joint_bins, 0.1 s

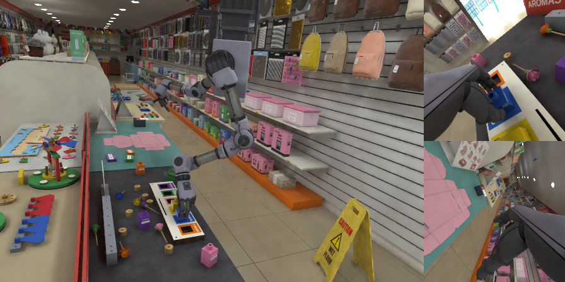R joints 40 38 49 158 69 -154, 542 -698 329, -35 -46 -82, 62 -77 16, 96, tips 15 -12 123, 26 105 124, 5 106 125, -16 106 122, -40 102 103. L joints -29 -3 91 -35 -83 130, 138 353 66, 2 0 -100, 50 -87 1, 43, tips 15 -18 124, 23 -75 125, 5 -76 125, -12 -43 56, -28 -40 51. Torso joints 696. Base. Camera -100 1462 745, 11 -95 -28, -99 -14 8

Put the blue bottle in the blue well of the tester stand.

128 128 128 128 128 128 255 128 128 128 128 128 128 128 128 128 128 128 128 128 128 128 126 128 136 125 128 116 122 128 130 128 128 126 128 128 126 128 128 128 128 128 128 128 128 128 128 128
